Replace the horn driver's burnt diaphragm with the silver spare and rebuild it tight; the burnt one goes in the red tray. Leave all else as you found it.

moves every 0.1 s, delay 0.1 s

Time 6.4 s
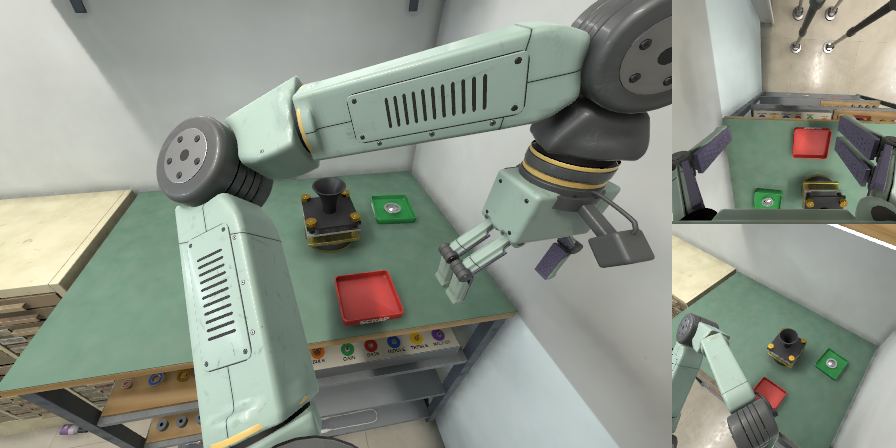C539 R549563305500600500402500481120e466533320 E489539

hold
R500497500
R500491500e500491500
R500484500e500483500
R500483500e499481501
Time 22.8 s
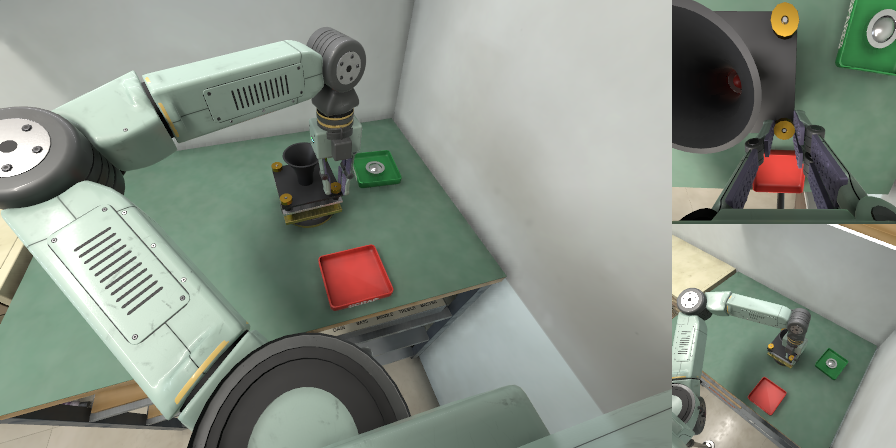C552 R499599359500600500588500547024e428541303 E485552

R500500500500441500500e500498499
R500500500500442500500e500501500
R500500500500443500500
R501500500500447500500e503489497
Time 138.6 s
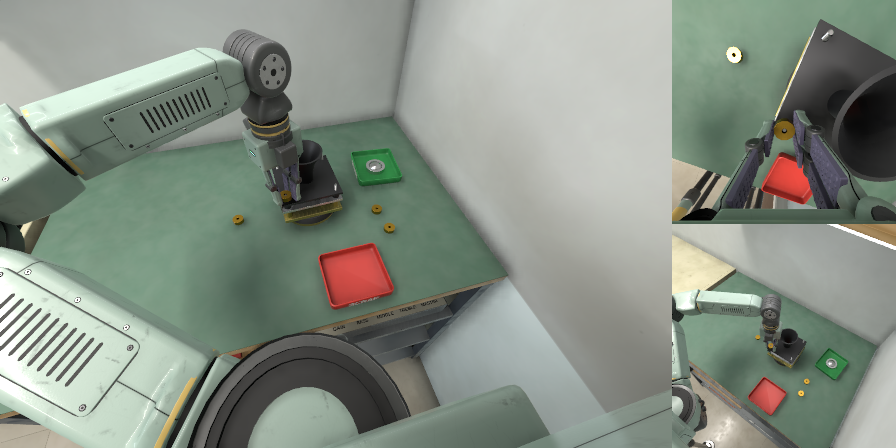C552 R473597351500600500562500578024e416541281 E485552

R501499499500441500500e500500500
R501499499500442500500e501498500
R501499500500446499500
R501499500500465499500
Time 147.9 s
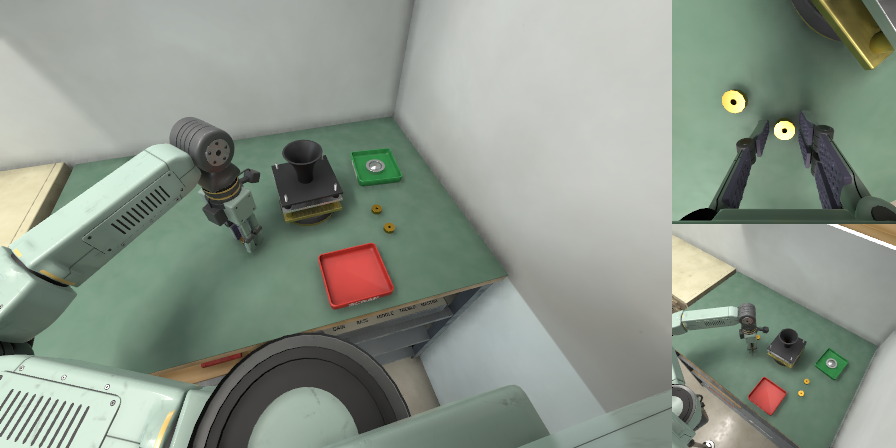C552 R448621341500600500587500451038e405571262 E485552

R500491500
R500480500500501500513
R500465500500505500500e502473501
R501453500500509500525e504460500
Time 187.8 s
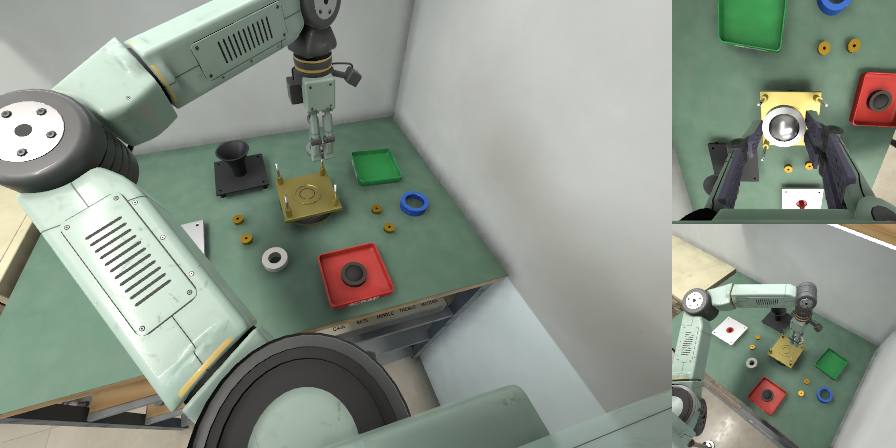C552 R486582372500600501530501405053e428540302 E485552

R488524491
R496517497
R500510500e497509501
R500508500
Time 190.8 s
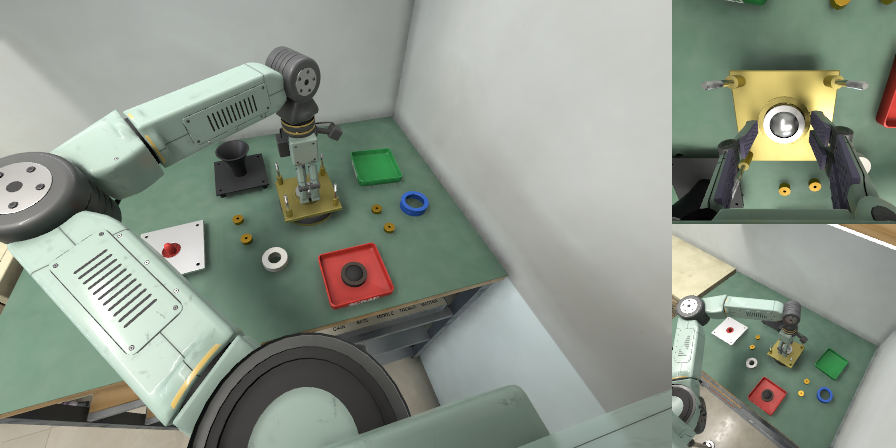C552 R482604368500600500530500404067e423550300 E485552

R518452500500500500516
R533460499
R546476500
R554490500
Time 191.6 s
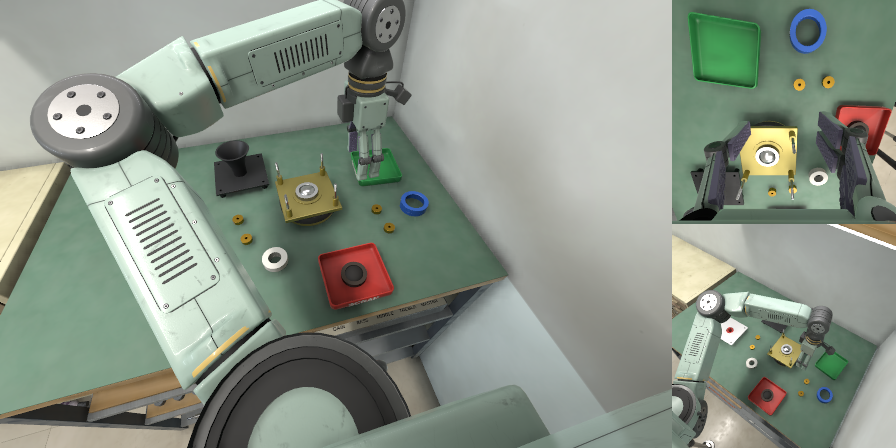C552 R518589368500600500530500404083e445539317 E485552

R558506500
R558508500
R551515500
R542524500
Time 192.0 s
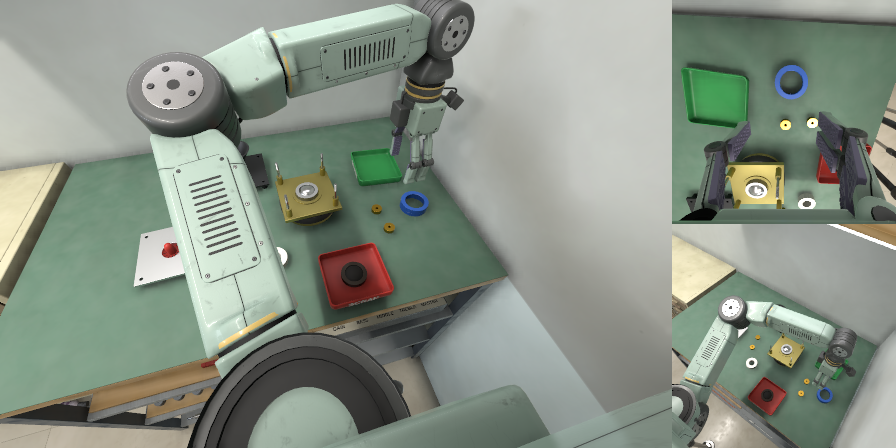C552 R542592368499600500530500404083e462539327 E485552

R526528500
R511523500
R502516500
R500511500
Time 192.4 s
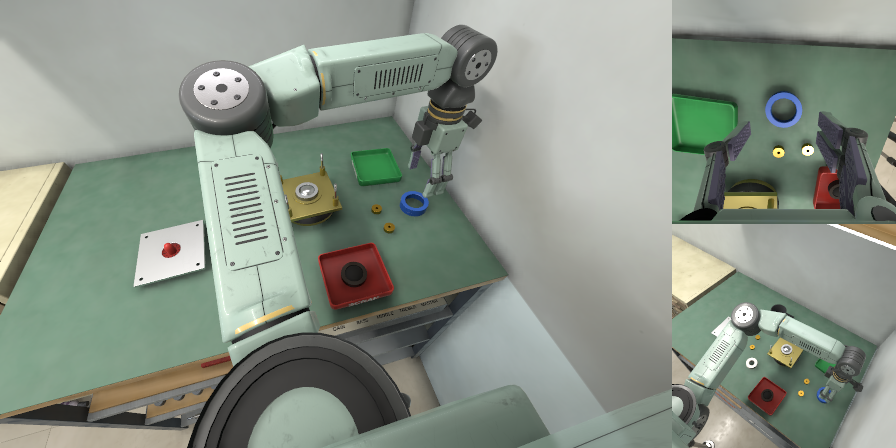C552 R549602368500600500530500405083e467543331 E485552

R499507500
R499503500
hold
hold
R500512500
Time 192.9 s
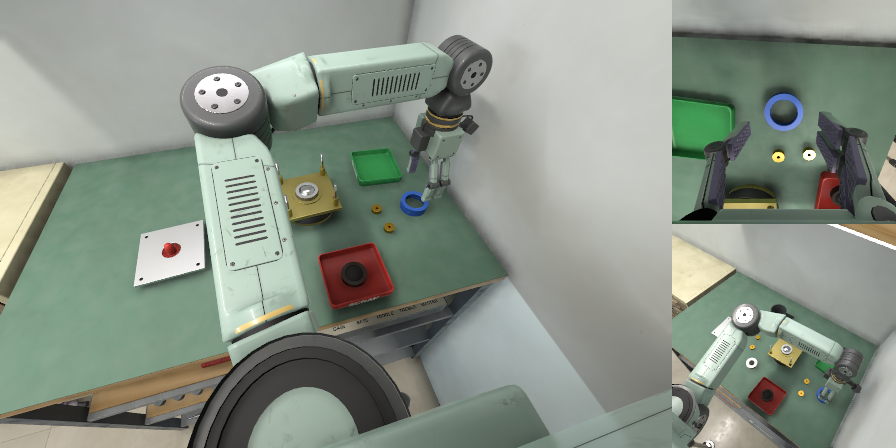C552 R549604368500600500530500404083e466544331 E485552

R499525500
R499532500
R500530500
R501524500
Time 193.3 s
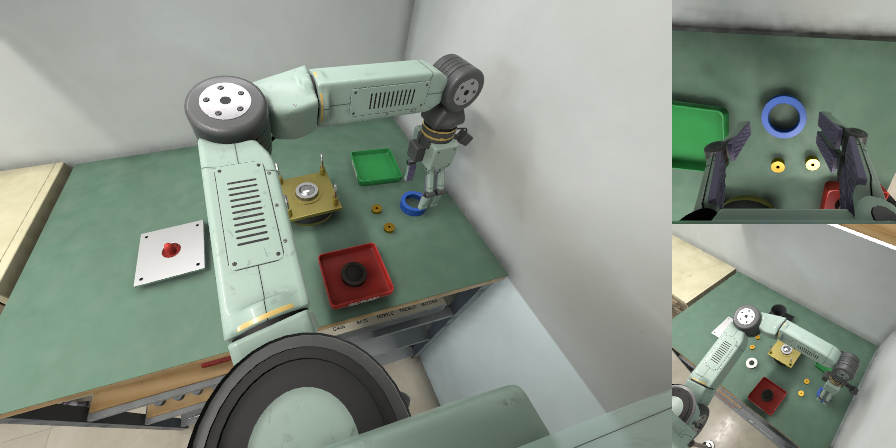C552 R549613368500600500530500404083e466549332 E485552

R500518500500499500476
R500510500
R500505500
hold
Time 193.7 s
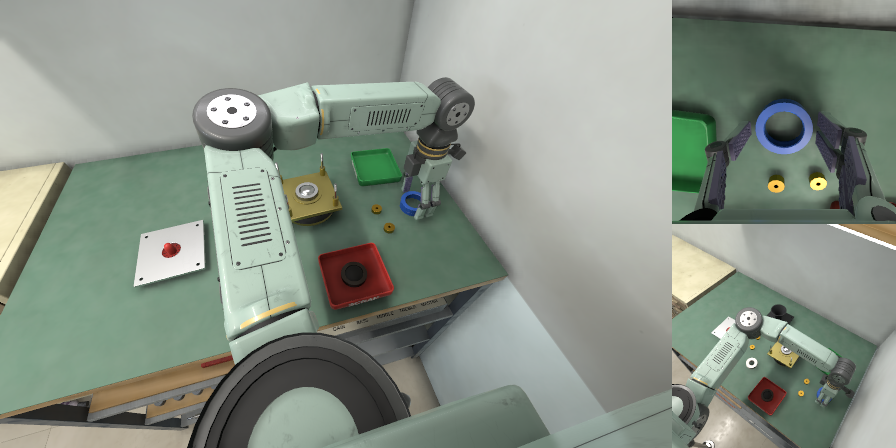C552 R549620368500600500530500405079e466551333 E485552

hold
hold
hold
R500500500501500500492
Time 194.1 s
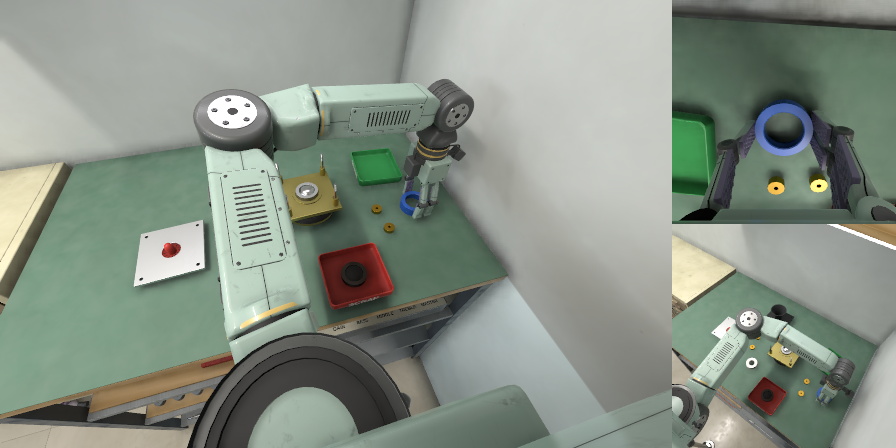C552 R549620368500600500530500405066e466552333 E485552

hold
hold
R500496500
R500492500
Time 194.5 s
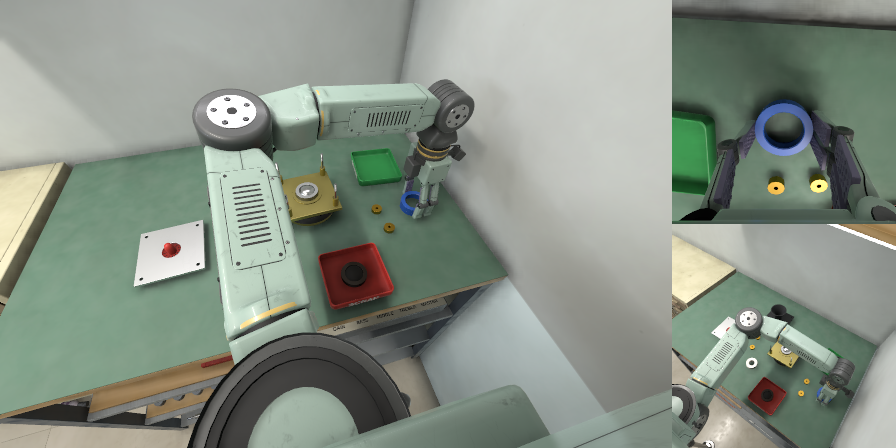C552 R549620368500600501530501405066e465551333 E485552

R500485500
R498479500
R489467500
R478458500
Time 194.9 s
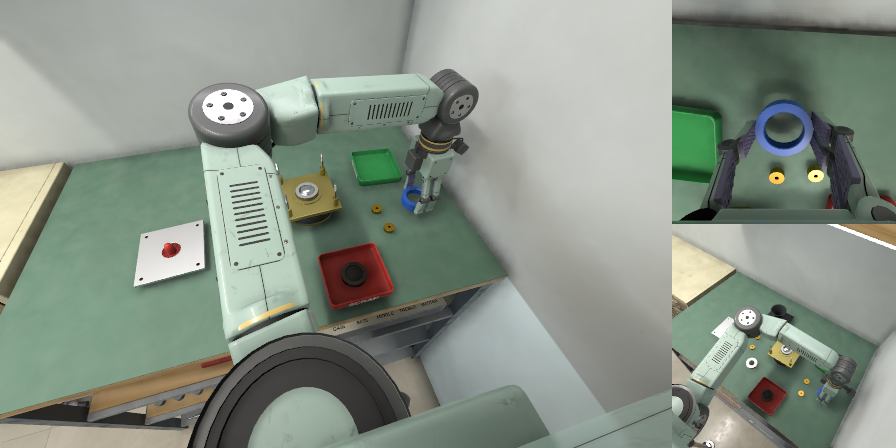C552 R548613368500600501530501405066e464547331 E485552

R464458500
R456468500499500500500
R450475500
R447478500
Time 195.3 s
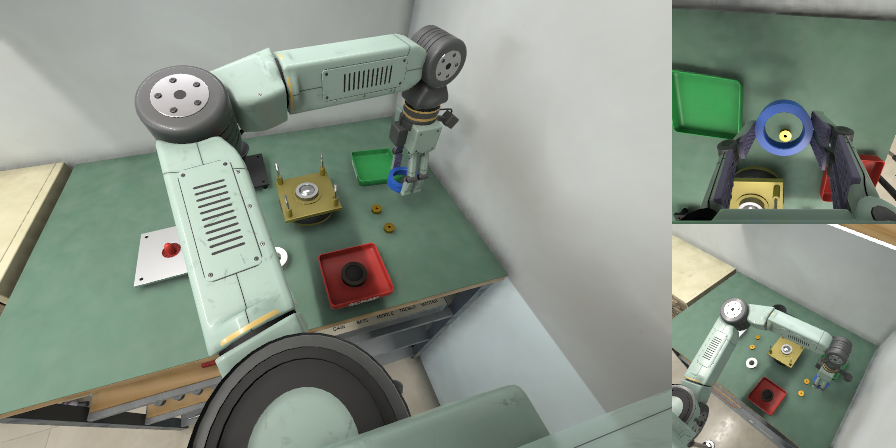C552 R533598368501600501530501405066e451541323 E485552

R446478500
R446479500
R446479501
R447480501
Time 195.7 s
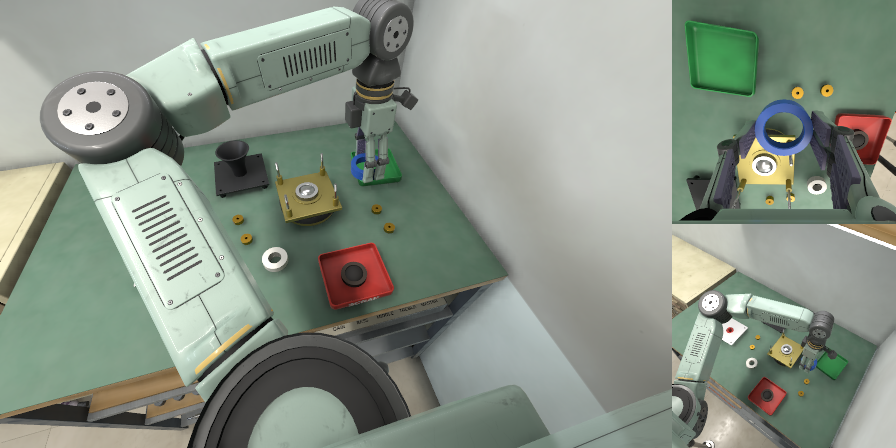C552 R510589368501600501530500405066e437539311 E485552

R446481501
R448487500
R454503500
R465519500
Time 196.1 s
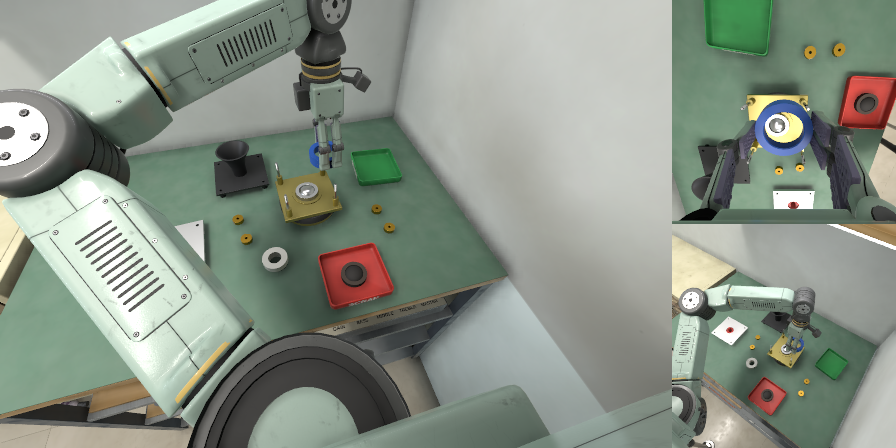C552 R489582368501600501530500405066e428539301 E485552

R482523501
R494518500
R501511500
R501507500
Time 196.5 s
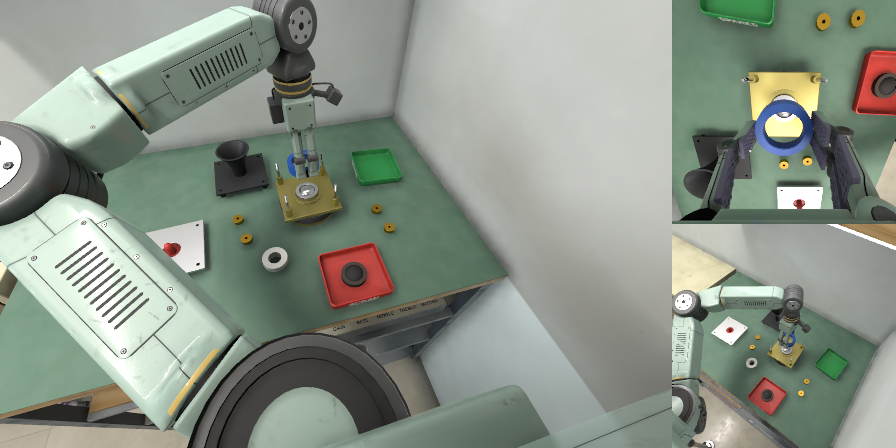C552 R482590368500600500530500405066e425543299 E485552

hold
R500501500
hold
hold
R500510500
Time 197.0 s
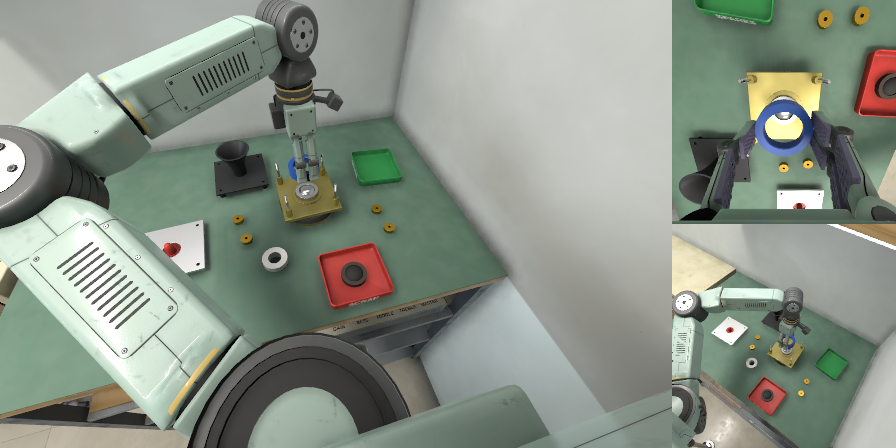C552 R482591368500600500530500405066e424544299 E485552

R500520500
R500525500
R500524500
R500522500
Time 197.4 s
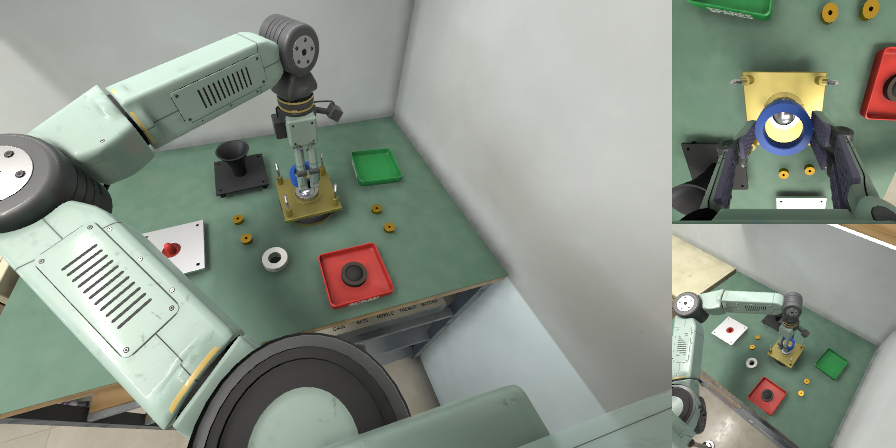C552 R482599368500600500530500405066e423548300 E485552

R500518500
R500513500
R501509500
R500508500
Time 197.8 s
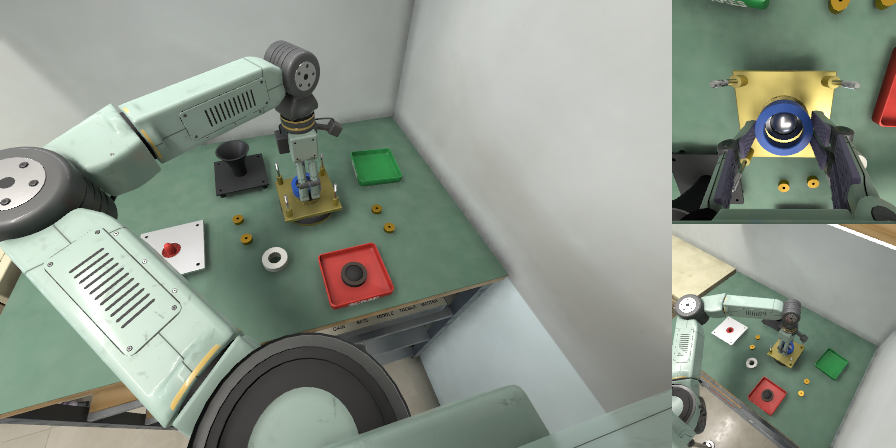C552 R482606368500600500530500405066e423550300 E485552

R500507500
R500504500
hold
hold
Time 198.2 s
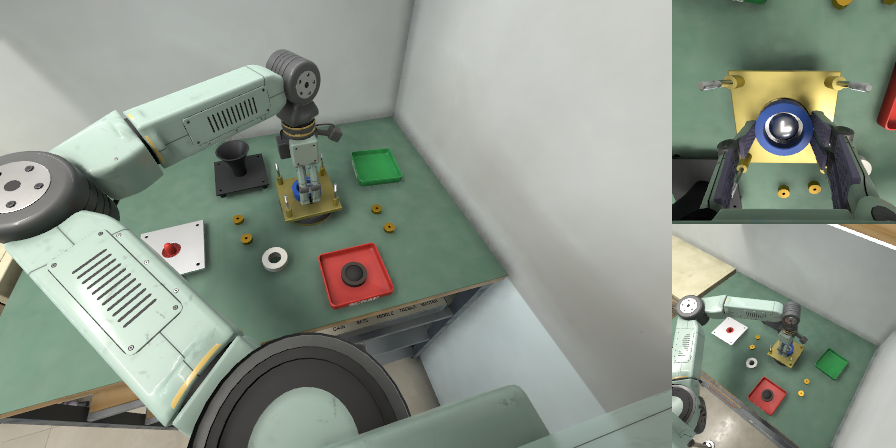C552 R482608368500600500530500405066e422551300 E485552

R500501500500501500517
hold
hold
hold
hold
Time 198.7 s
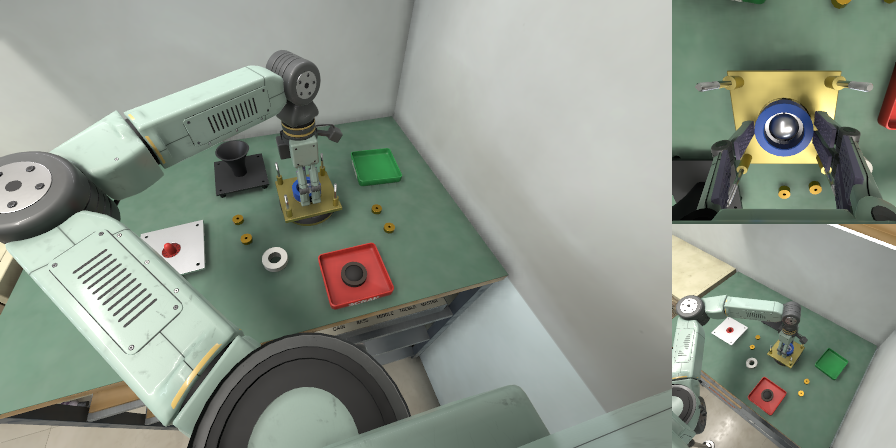C552 R482609368500600500530500404078e422551300 E485552

hold
R500495500
R500487500
R497473499500500500487
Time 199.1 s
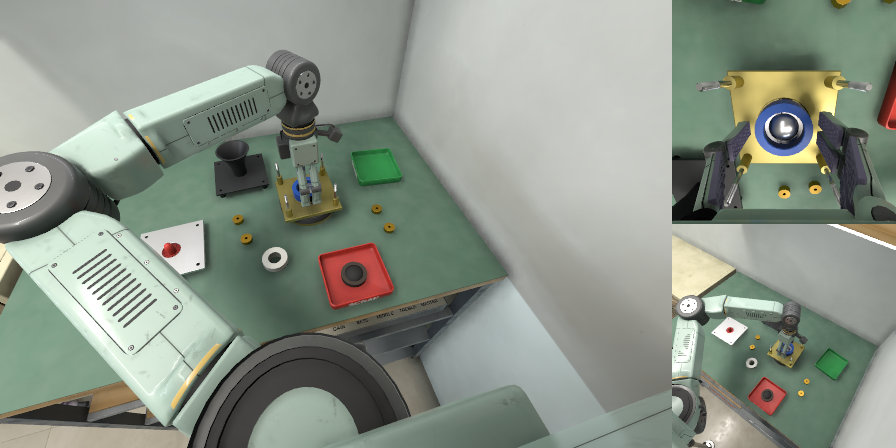C552 R482607368500600500530500404084e422550300 E485552

R491458496
R480456490500499500474
R466466483
R455482477500500500472
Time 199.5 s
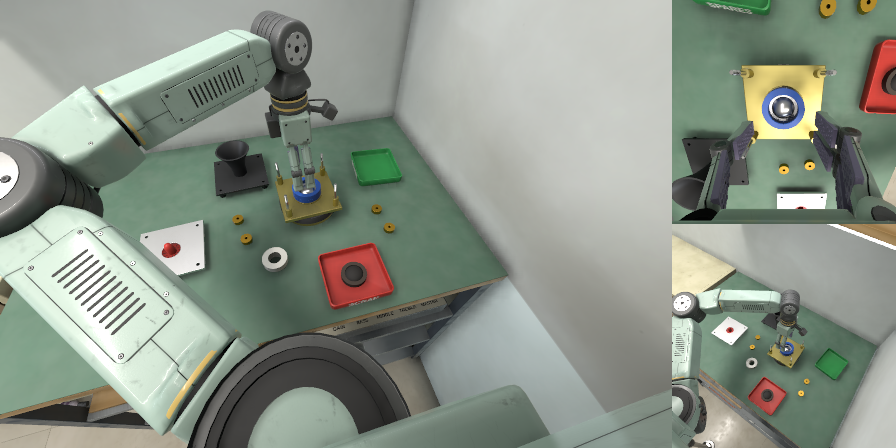C552 R476592366500600501530500405068e420544293 E485552

R449495475
R448503474499500500479
R448505474
R449505474
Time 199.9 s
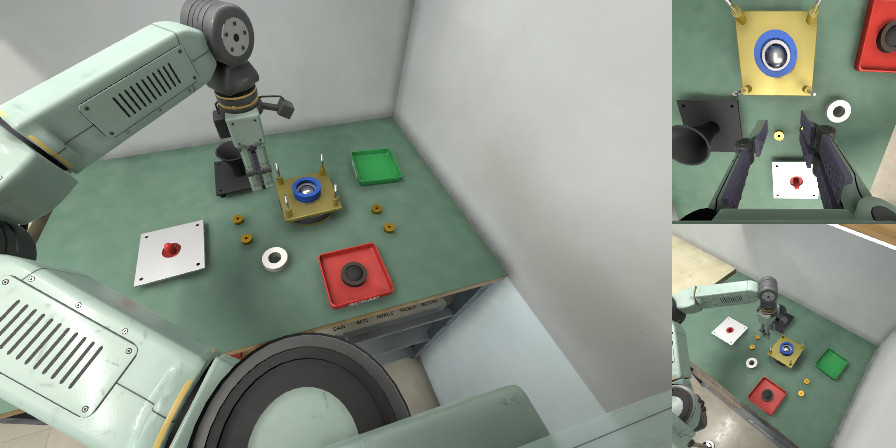C552 R456589355501600501530500405034e412546275 E485552

R448506474e489503457
R448506474e493497456
R448505474e495499458
R449506475
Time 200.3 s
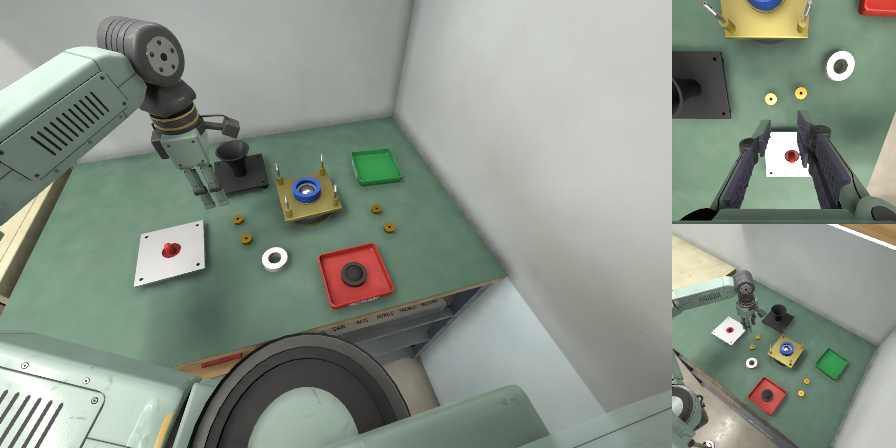C552 R434592344501600500530500405034e408548257 E485552

R448509475
R454515477
R463524481
R476528488
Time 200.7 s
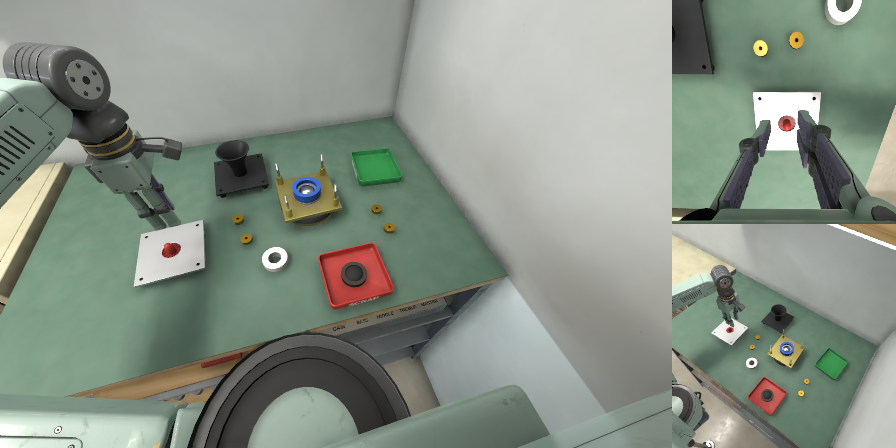C552 R414597335501600500530500405034e406553245 E485552

R489524495
R498516499
R501510501
R501506500
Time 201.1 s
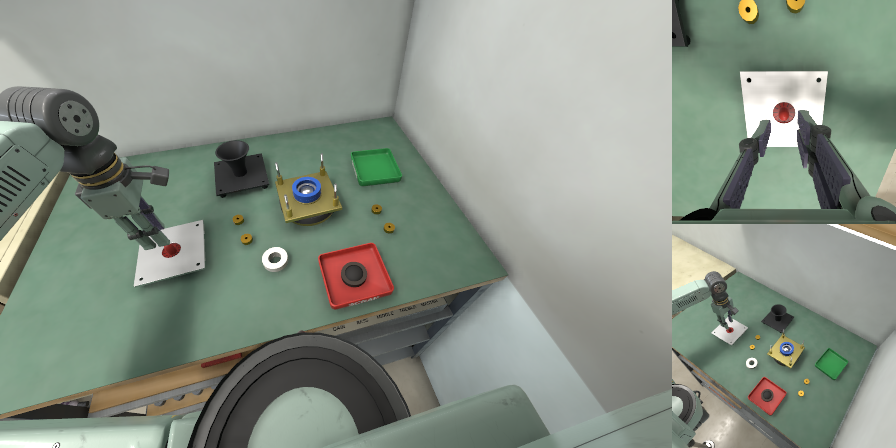C552 R409606332500600500530500405034e405557243 E485552

hold
hold
hold
R500513500500499500500
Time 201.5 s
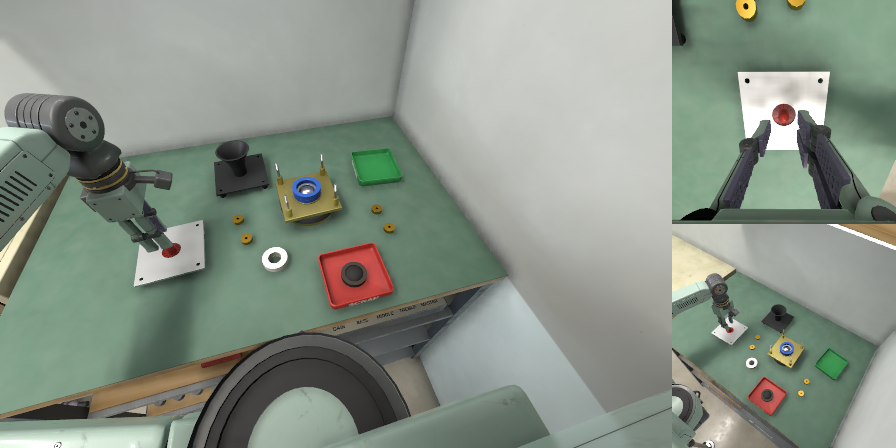C552 R409607332500600500530500405034e405558243 E485552

R500524500
R500525500
R500518500500500500476
R500511500
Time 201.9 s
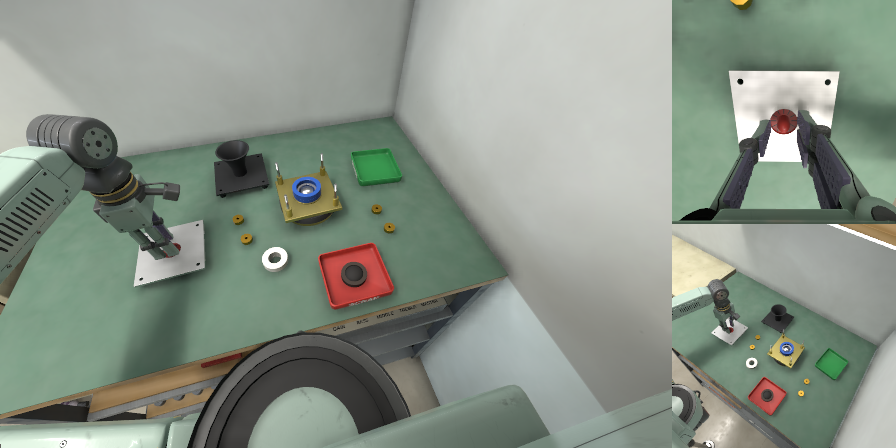C552 R409616332500600500531500405033e405562242 E485552

hold
R500501500
hold
hold
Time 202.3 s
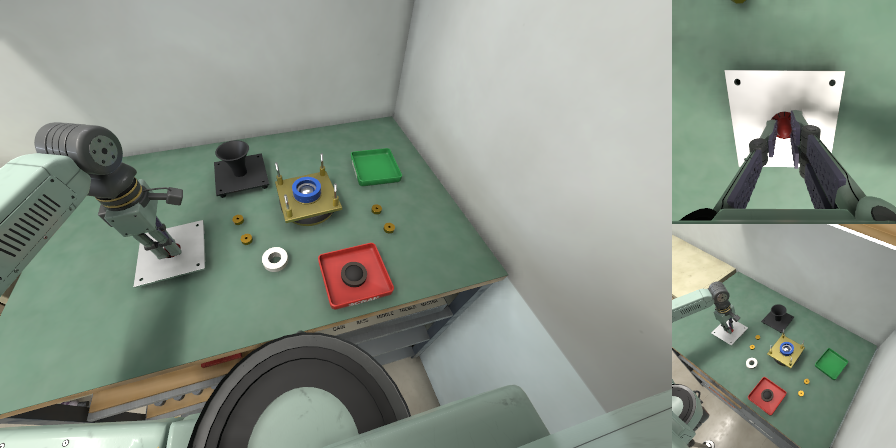C552 R409617332500600500531500405016e405562242 E485552

hold
hold
R500496500500500500504
R500492500
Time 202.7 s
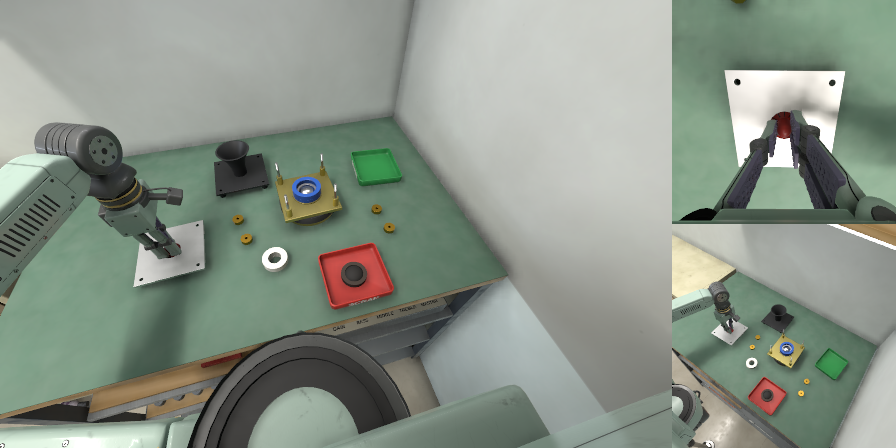C552 R409617332500600500531500405016e405562242 E485552

R500484500
R502478501
R510465505
R520455510
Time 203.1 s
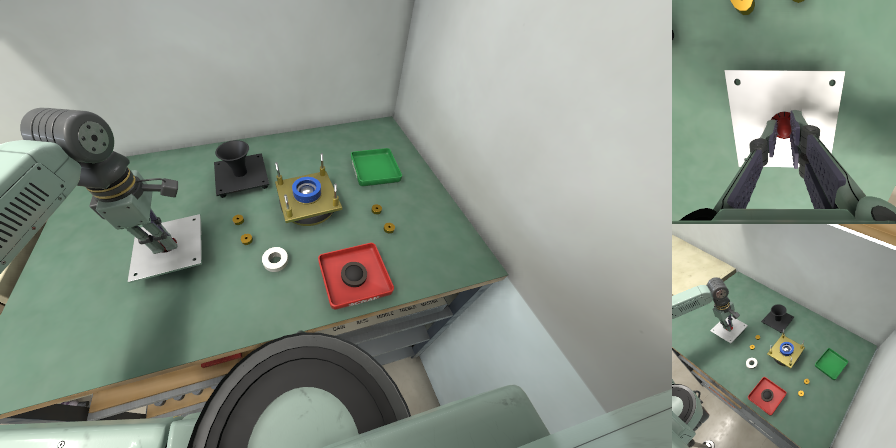C552 R411608333500600500531500405016e405558243 E485552

R532457517
R541468521
R548476524
R549479524
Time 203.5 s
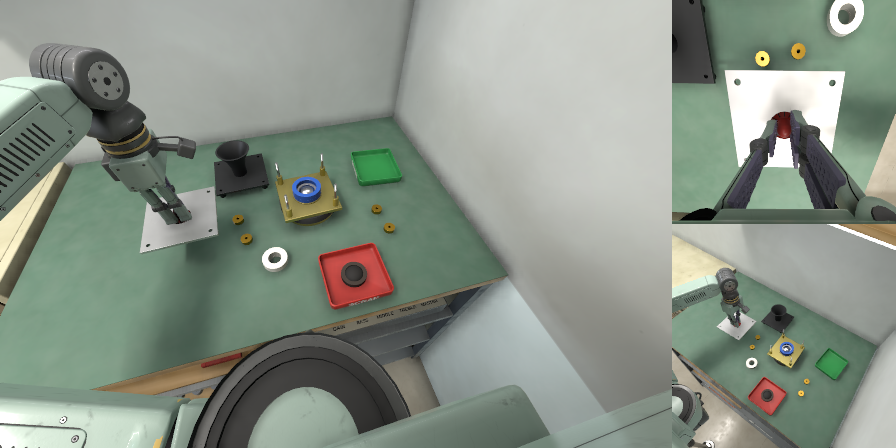C552 R427593341500600500531500405016e407548254 E485552

R550480525
R549481525
R549481525
R550480525501501500500
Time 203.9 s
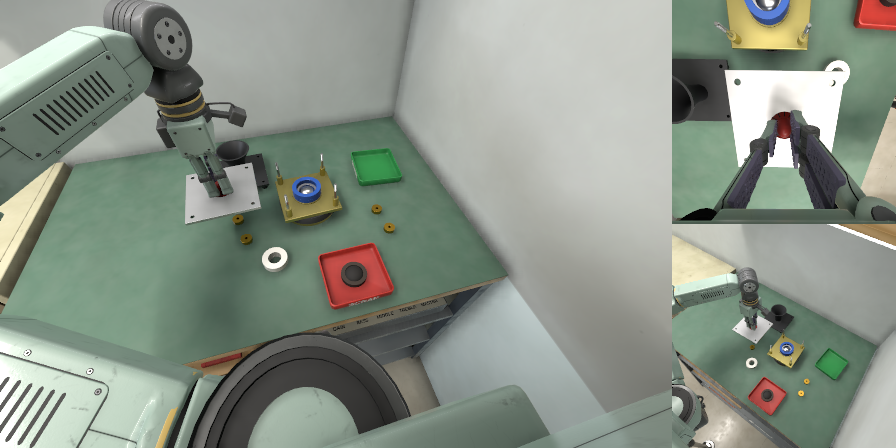C552 R445586350500600500531500405016e410543266 E485552

R549480524
R550480525
R551483525
R550489525
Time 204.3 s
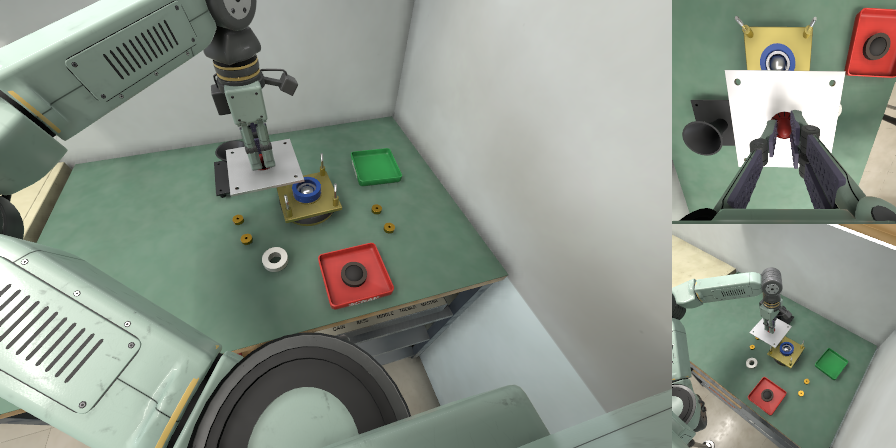C552 R469578362500600500530500405016e421535287 E485552

R541506521
R530521516
R515524508
R506517502
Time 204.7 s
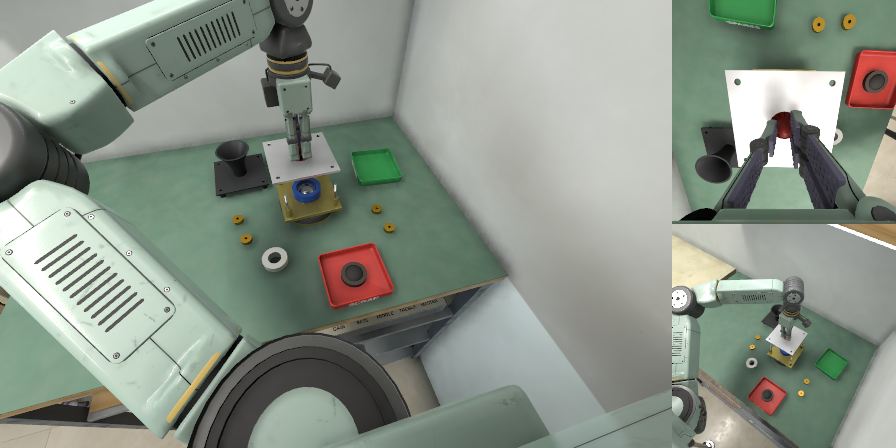C552 R482582368500600500530500405016e427535296 E485552

R500510499
R499506500
hold
hold
